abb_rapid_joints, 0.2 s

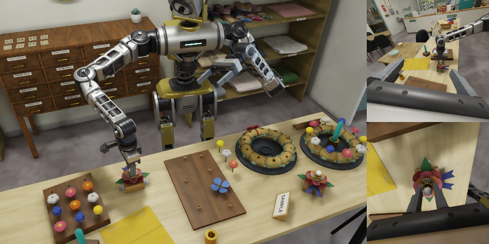R joints 71 57 -85 86 80 -78 -76, 473 -344 94, 0 0 -100, -97 -25 0, 27. L joints 43 27 -31 138 -125 69 -7, 387 -12 391, 47 -83 -29, -86 -36 -37, 110. Torso joints 468. Base. Camera 1310 -348 975, -76 19 -62, 24 97 0
T_ROB_R: MoveAbsJ [70.9,57.4,-85.0,86.0,80.2,-78.4,-75.5], vmax, fine, tool0;
T_ROB_R: g_MoveTo 26.9;
T_ROB_L: MoveAbsJ [43.3,27.1,-31.3,137.6,-124.5,69.1,-7.0], vmax, fine, tool0;
T_ROB_L: g_MoveTo 110.0;
Set_torso [467.6];
Set_base [0.0,0.0,0.0];

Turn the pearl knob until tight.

T_ROB_R: MoveAbsJ [70.9,57.2,-85.0,85.6,80.4,-78.7,-103.2], vmax, fine, tool0;
Set_base [0.1,0.0,0.0];
